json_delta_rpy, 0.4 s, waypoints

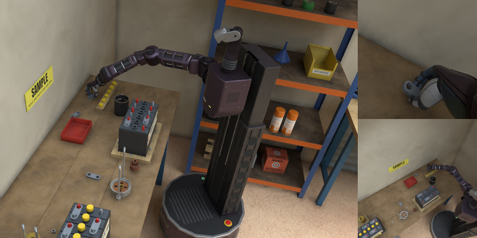R 595 -478 792, 0 0 -100, 61 -79 0, 20, tips 13 23 104, 20 55 105, 5 55 105, -8 33 54, -18 33 48. Base. Camera 902 1305 2011, -35 -72 -59, -93 35 13

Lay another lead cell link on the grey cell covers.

{"arm": {"position": {"x": 0.6, "y": -0.3, "z": 14.8}, "rotation": {"roll": 0.0, "pitch": 0.1, "yaw": 1.3}, "grip": 0.06, "thumb": {"thumb_x": 2.9, "thumb_y": 25.8, "thumb_z": -10.2}, "index": {"index_x": -2.0, "index_y": -14.0, "index_z": -4.0}, "middle": {"middle_x": -0.5, "middle_y": -13.5, "middle_z": -5.0}, "ring": {"ring_x": 0.0, "ring_y": 0.0, "ring_z": -2.7}, "little": {"little_x": 0.8, "little_y": 0.5, "little_z": -2.9}}}
